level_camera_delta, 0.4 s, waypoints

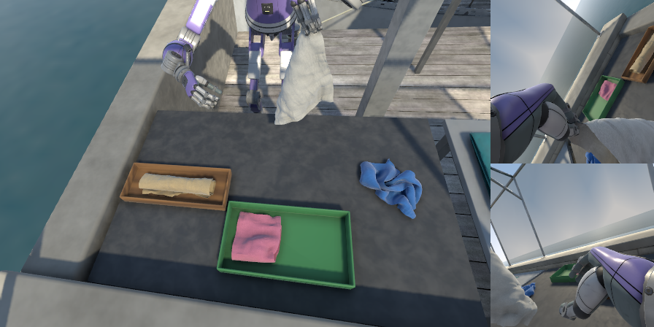R -170 644 691, 85 48 -22, -6 -31 -95, 50, tips 14 15 124, 21 79 125, 4 79 125, -13 80 121. L 128 413 665, 30 90 -32, 41 18 89, 0, tips 14 -40 124, 22 -49 125, 3 -47 125, -13 -47 122. Base. Camera 1647, -9 85 52, 99 11 0

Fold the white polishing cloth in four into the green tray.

R500500500500500500499t500500500i500500500m500500500r500500500 L511501497497479490500t504474488i497516493m502507496r500500500 B500500500
